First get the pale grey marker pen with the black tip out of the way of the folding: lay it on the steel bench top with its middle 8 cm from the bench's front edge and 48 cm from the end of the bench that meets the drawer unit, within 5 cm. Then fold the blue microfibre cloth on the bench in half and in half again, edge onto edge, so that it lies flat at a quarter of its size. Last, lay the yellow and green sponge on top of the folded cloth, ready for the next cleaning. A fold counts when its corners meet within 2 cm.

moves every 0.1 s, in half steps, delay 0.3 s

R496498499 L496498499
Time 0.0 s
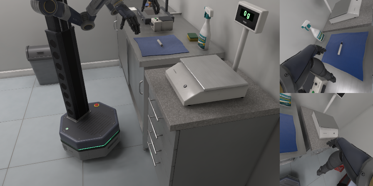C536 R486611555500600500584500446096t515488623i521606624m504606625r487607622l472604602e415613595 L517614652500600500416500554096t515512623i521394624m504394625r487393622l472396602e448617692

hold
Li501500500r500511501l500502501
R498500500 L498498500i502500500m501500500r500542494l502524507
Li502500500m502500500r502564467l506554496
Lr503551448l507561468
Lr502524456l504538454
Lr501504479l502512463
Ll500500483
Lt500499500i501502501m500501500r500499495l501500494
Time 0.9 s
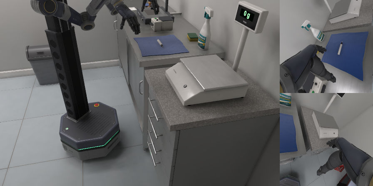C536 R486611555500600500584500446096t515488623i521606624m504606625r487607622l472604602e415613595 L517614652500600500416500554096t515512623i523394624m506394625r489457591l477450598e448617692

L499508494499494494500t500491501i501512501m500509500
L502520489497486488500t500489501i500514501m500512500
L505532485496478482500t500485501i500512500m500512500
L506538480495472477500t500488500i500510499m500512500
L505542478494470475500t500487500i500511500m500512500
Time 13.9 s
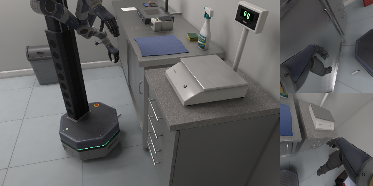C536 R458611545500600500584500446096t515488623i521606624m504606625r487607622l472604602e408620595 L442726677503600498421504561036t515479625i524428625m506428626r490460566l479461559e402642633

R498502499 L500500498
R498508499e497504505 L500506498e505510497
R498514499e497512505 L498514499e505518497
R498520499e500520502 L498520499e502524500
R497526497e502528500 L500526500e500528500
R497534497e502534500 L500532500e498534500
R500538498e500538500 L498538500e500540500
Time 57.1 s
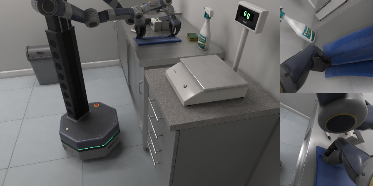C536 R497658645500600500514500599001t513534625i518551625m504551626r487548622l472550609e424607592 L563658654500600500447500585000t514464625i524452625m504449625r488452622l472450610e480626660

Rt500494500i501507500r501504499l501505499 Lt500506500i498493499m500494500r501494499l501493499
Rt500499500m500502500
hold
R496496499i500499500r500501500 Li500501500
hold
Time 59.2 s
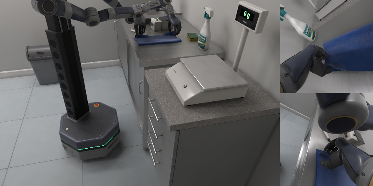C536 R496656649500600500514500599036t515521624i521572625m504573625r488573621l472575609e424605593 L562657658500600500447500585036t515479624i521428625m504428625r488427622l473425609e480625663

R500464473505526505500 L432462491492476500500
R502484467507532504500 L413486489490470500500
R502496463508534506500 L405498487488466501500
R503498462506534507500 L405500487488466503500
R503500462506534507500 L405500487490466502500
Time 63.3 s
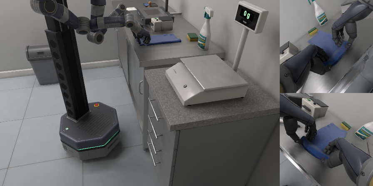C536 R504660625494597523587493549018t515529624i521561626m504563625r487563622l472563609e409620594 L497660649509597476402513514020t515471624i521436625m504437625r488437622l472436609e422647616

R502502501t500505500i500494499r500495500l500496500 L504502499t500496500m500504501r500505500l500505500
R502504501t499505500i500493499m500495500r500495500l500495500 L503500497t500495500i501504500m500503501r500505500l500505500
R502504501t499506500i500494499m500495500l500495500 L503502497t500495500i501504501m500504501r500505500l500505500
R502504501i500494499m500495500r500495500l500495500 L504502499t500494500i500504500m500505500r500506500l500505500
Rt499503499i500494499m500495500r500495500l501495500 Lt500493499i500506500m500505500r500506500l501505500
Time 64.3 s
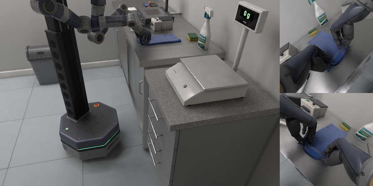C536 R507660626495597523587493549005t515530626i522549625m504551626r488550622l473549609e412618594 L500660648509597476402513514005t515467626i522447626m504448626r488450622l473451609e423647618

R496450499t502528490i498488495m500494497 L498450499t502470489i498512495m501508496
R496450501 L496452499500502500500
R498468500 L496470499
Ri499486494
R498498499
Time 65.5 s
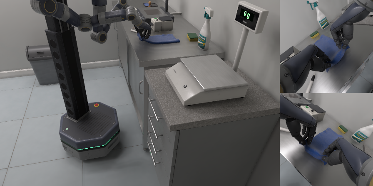C536 R507650626495597523587493548002t514535625i520552626m503552626r488547622l473549609e412615596 L500650648509597476402512515002t515464626i521448626m504448626r488453621l473452609e427648623

R483412496508504484500m501492496 L485412497495496481500
R491422498509504486500e489486515 L494422499496496482500
R521464503506502490500e512482506 L523466503499500496500
R551510507e533484492 L553514506501504512500
R563540506e541490482 L565542505503504520500
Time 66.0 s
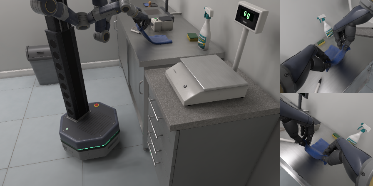C536 R503629625507595529587480545001t514536625i520552626m503553626r488547622l473549609e407614600 L497629648524594474405528510002t515464625i521448626m504447626r488453621l473452609e432649629

R563550506e540492478 L563552506504504518500
R555556506e540494476 L555558506503504514500
R548556505e537494475 L548560505503504514500
R545550506 L542554505503502512500
R538544505 L536546504502502510500
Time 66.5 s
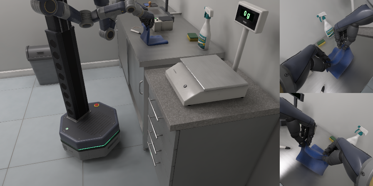C536 R516632627511594532587475544001t514536625i520552626m503553626r488547622l473549609e414610598 L509632649516595475403520513002t515464625i521448626m504447626r488453621l473452609e439649640

R521526503 L521528501
L506508501
R496498499
hold
hold
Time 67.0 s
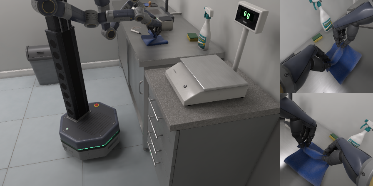C536 R528644629511594532587475543001t514536625i520552626m503553626r488547622l473549609e424608592 L520645651505597476402509516002t515464626i521448626m504448626r488453621l473452609e441648642

hold
R500500500 L498500500
L498500500
R498498499
hold
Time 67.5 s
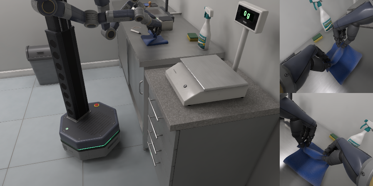C536 R527644629511594532587475543001t514536625i520552626m503553626r488547622l473549609e423608592 L520645651506597476402510515002t515464626i521448626m504448626r488453621l473452609e441648641

hold
R510510498 L512510497502500501500
R524524496 L524524496503500503500
R530530495 L530530495501500504500
R530530497 L530530497
R520530499 L522530499500502500500
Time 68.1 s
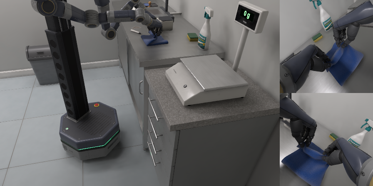C536 R529646629511594532587475543001t514536625i520552626m503553626r488547622l473549609e425608591 L522647651505597477402509515002t515464626i521448626m504448626r488453621l473452609e442648641

R512524499 L513526501
R504512501 L504514501500500500500
hold
hold
hold
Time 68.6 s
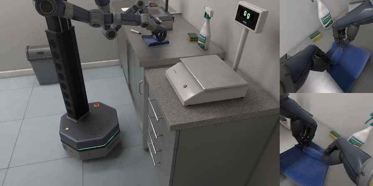C536 R536654629511594532587475543001t514536625i520552626m503553626r488547622l473549609e433604583 L529655651503597477402507516002t515464626i521448626m504448626r488453621l473452609e443648642

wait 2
Rt503523491i500486495m502494497r500501500l499501500 Lt502475490i498512495m501507496r500499500l499498500
Rt502511496i501497499m501502499r499508500l497509501 Lt501488495i499501498m500498498r499492501l499494501
Rt501494499i500513500m501515500r499518501l498518501 Lt500506498i500487500m500490498r499481501l498479501
R496500499t500486499i499519499m500519500r500519500l500520501 Lt500515499i501481499m500487499r499478501l500477500
Rt500483500i499518499m501516499r501519500l502516499 Lt500517500i500482499m500486500r501486500l501485500
Ri500512499m500508499r501511499 Lt500516500m500488501r501491499l501493499
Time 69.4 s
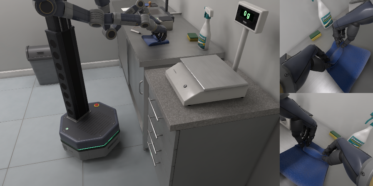C536 R536654629511594532587475543003t515536625i522553626m504555626r487551622l471554610e434604582 L529655651503597477402507516003t515463625i520446626m504445625r487449622l472448610e443648642

Rt500495501i500504500l501505499 Lt500510500i500497500r501495499l501496499
Rm500499500 Lm500497500
R500496500501500498500t500501500m500499500 L502498500t500499500
R506496501503502493500l500501500 L513498501i500499500r500501500
R515494501506504490500 L521496503t500492500i500502500m500501500r500505500l500505500
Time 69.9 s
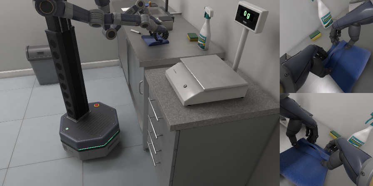C536 R536654629511594532587475543038t515520625i521573625m504573625r488573621l472574609e434604582 L529656651503597477402507516041t515483624i521427625m504427625r488428622l472427609e443648642

R517496502507502488500 L526496504t500487498i500505499m500503499
R517494502507502488500 L528496504t501483497i500508499m500504499
R516492500507504486500 L526496504t501489498m500504499r500503500l500503500
R514478499506504488500 L521486503t500498500i500502500m500503500r500503500l500503500
R504456501 L513464501t499503501r500504500l500504500
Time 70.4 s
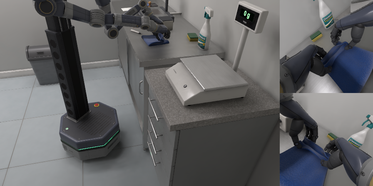C536 R540654630519591536585467541036t515521624i521572625m504572625r488573621l472575609e435604581 L534655652503597477402507516029t515474623i521431625m504429625r488432621l472430609e446647644

R500438500 L504448499t499504502r500503500
R496444501 L498440500t499509502i500495501m500497501r500497500l500496500
R494460499 L496450501t499510502i500494501m500495501r500491500l500491500
R495480497 L498474499
L498492499t500504500
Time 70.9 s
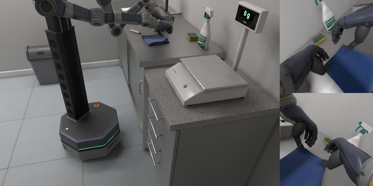C536 R544644630525589538584460538036t515521624i521572625m504572625r488573621l472575609e435602582 L539647652503597477402507516022t515470623i521434625m504433624r488436621l472434609e453645649

Li500499500
hold
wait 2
R494498501
R494496499 L496498499
hold
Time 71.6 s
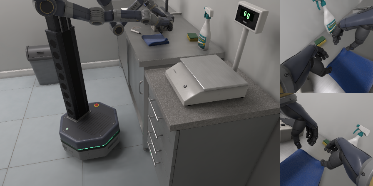C536 R544640630525589538584461538036t515521624i521572625m504572625r488573621l472575609e434602584 L539642652503597477402507516036t515479624i521428625m504428625r488427622l472425609e456643651

R496498499
hold
L500498500t500502500i500497500m500497500r500498500l500498500
R487494489498502500500 L518496498502498500500t500511500i500489500m500489500r500489500l500489500
R474488475494502501500e471514525 L540494495504496501500t500519500i500481500m500483500r500482500l500483499
R458484463492504502500e461520536 L562494492507494503500t500521500i500479500m500481500r500480500l500482497
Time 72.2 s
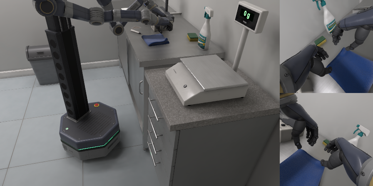C536 R543640630525589538584461538036t515521624i521572625m504572625r488573621l472575609e434602584 L538642652503597477402507516036t515479624i521428625m504428625r488427622l472425609e456643651

R452478452491506504500e458524530 L576494490509490502500m500486500r500486500
R449478448489506505500e462526523 L582492489510490500500l500495498
R448478446489506505500e467522518 L584492489510492500500i500499500l500498499
R446478447487506507500e471518515 L584492491511492502500m500499500
R447476449487506507500e474514512 L584492491511490502500
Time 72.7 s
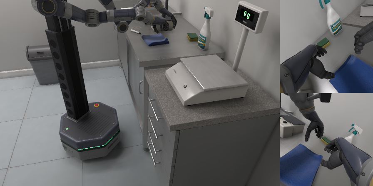C536 R535636621524592532586465537036t515521624i521572625m504572625r488573621l472575609e425607591 L554642651502598482401504511082t515501624i521404626m504406626r488404622l472404607e465639654

R449478448489504505500e478512509 L584492491510490500500
R449478448489504505500 L584490491510490500500
R447478449487506507500 L584492489510490500500
R447478449487506507500 L584492489510492500500
R448478446489506505500 L578502492510492500500
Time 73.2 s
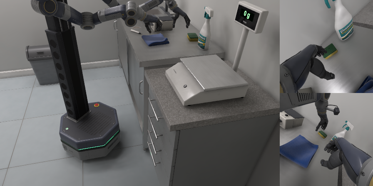C536 R522631606522595521589472536036t515521624i521572625m504572625r488573621l472575609e416612595 L578640649501600492400501503084t515503624i521404626m504404626r488403622l472403606e481628655

R451478448489504505500e491502504 L570512492508492500500
R457480457489504507500 L544526494
R463484465493504506500 L514534499501498498500
R477490479495502503500 L499526502
L496508501
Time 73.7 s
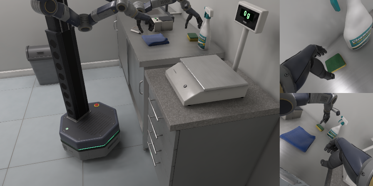C536 R509625592518598509592480533036t515521624i521572625m504572625r488573621l472575609e411616596 L599641647499600500400499496084t515503624i521404626m504404625r488403622l472403606e497611650

hold
hold
hold
hold
hold
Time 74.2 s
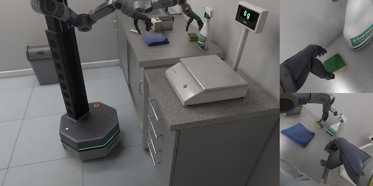C536 R505624588516599506593483533036t515521624i521572625m504572625r488573621l472575609e411616596 L600646648500600500400500495084t515503624i521404626m504404625r488403622l472403606e497610649

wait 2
L496516499
L496534499500498500500
L496546499
L496546499500498500500
L496540499
L496530499
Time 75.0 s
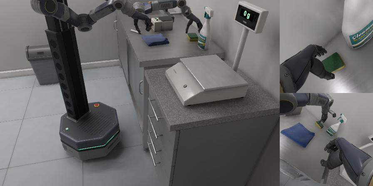C536 R505624588516599506593483533036t515521624i521572625m504572625r488573621l472575609e411616596 L600651648500600500400500494084t515503624i521404626m504404625r488403622l472403606e496612648

L496514499
hold
L498496499
hold
Lt500496500i500503500m500504500r500503500l501511503
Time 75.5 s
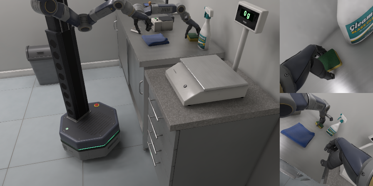C536 R505624588516599506593483533036t515521624i521572625m504572625r488573621l472575609e411616596 L600660648500600500400500494084t515503624i521404626m504404625r488403622l472403606e495614647

Lt500488500i500511500m500512500r500511500l501514503
Lt500488500i500511500r500511500
Lt500489500i500510500m500512500r500511500l500506501
Lt500496500i500504500m500505500r500505500
Lt500496500i500504500m500505500r500505500
Li500504500r500504500
Lt500496500i500504500
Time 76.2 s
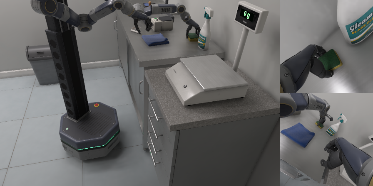C536 R505624588516599506593483533036t515521624i521572625m504572625r488573621l472575609e411616596 L600660648500600500400500494062t515492624i521415626m504415626r488415622l473417609e495614647

Lt500495500
hold
hold
Li500503500m500502500r500506500l500505500
hold
Lm500503499
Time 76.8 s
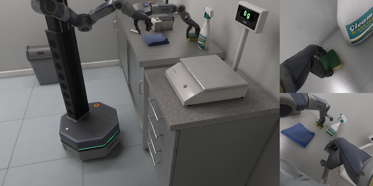C536 R505624588516599506593483533036t515521624i521572625m504572625r488573621l472575609e411616596 L600660648500600500400500494057t515490625i521419626m504419626r488419622l473418610e495614647

Lt500495499r500504499l500502500
hold
Lt500494500i500503500
L496494501i500503499m500502500r500503500l500501500
L496472501
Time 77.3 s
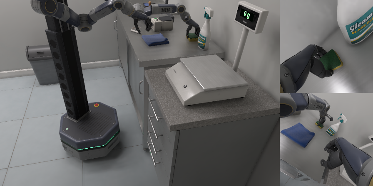C536 R505624588516599506593483533036t515521624i521572625m504572625r488573621l472575609e411616596 L600660648500600500400500494054t516490624i521420626m504421625r487423622l473423610e495614647

L494448499r500503500
L476430495t499494500i500502500l500501500
L453428493m500502500e482520519
L426452491r500503500e462544521
L407482489
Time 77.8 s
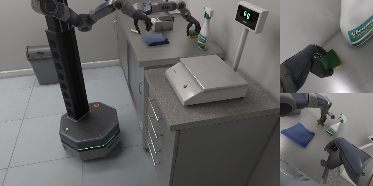C536 R505624588516599506593483533036t515521624i521572625m504572625r488573621l472575609e411616596 L599653647500600500400500494053t516489625i521421625m504422625r487424622l473425610e496613648

L397496489
L394498488t499496500
L396498485500500502500
L396500485t499497500
L396500487
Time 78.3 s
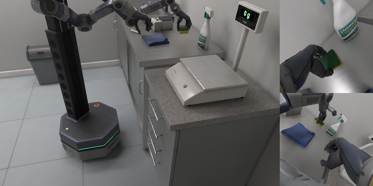C536 R505624588516599506593483533036t515521624i521572625m504572625r488573621l472575609e411616596 L577644645501600500400501494052t516489625i521421625m504423625r487425622l472425610e484626652

L396498487t499495500
L396498485i500502500
L396500485t500493500
L396504487
L405510487
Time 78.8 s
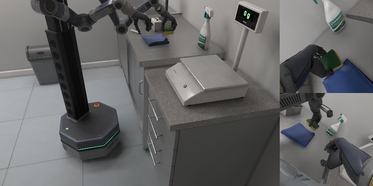C536 R505624588516599506593483533036t515521624i521572625m504572625r488573621l472575609e411616596 L550644641501600500400501493053t516490625i521422625m504423625r487425622l472425610e466640649

L437532492
L470552497t499496500
L491548498
L498534499i500501500
L498516500t499496499
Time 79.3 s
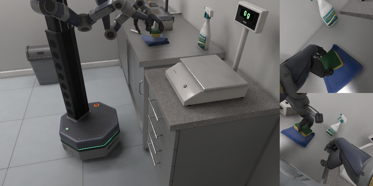C536 R505624588516599506593483533036t515521624i521572625m504572625r488573621l472575609e411616596 L528648638500600500400500493052t516489625i521422625m504423625r487425622l472425610e446648641

Lt499495499i500502500
L496498499
hold
hold
Lt499499500i500498500m500497500r500498500l500496500
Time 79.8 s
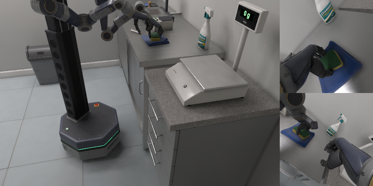C536 R505624588516599506593483533036t515521624i521572625m504572625r488573621l472575609e411615596 L528655638500600500400500494052t516489624i521421626m504423625r487425622l472425610e440649638

Lt499505500i500491500m500490500r500489500l500487500
Lt499509500i500487500m500486500r501486500l500484499
Lt499508500i500489500m500488500r501485499
Ll500494498
Lt500502500m500498500r500496499l500497499
hold
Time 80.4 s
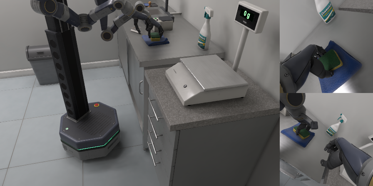C536 R505624588516599506593483533036t515521624i521572625m504572625r488573621l472575609e411616596 L528655638500600500400500494066t515494624i521413626m504414626r487416622l472413610e439649638

L498494500l500497499
L498476500
L498452500
L497428505e555488534
L495414514e570482543
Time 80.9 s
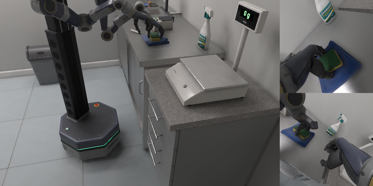C536 R505624588516599506593483533036t515521624i521572625m504572625r488573621l472575609e411616596 L528654638500600500400500494077t515499624i521407626m504407626r488407621l472407608e440649638

L490416535e566478544
L488428556
L486438571
L484444574
L486454563
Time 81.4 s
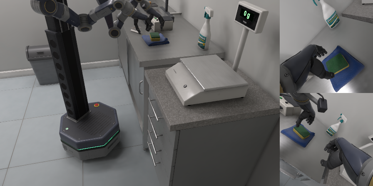C536 R505624588516599506593483533036t515521624i521572625m504572625r488573621l472575609e411616596 L527636642500600500400500493077t515499624i521407626m504408626r488407621l472406607e454645646

L491466547
L493480524
L496492507
hold
hold
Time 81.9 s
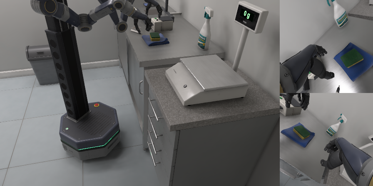C536 R505624588516599506593483533036t515521624i521572625m504572625r488573621l472575609e411616596 L524623659500600500400500494077t515499624i521407626m504408626r488407621l472406607e463639657

hold
hold
hold
hold
hold
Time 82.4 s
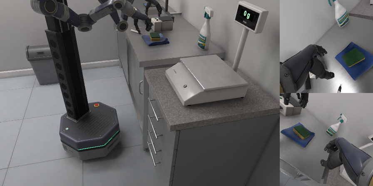C536 R505624588516599506593483533036t515521624i521572625m504572625r488573621l472575609e411616596 L524622660500600500400500494077t515499624i521407626m504408626r488407621l472406607e463638657

hold
hold
hold
hold
hold
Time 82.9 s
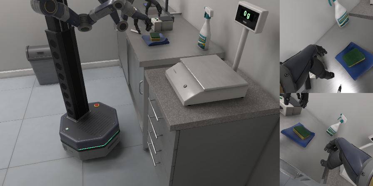C536 R505624588516599506593483533036t515521624i521572625m504572625r488573621l472575609e411616596 L524622660500600500400500494077t515499624i521407626m504408626r488407621l472406607e463638657

done
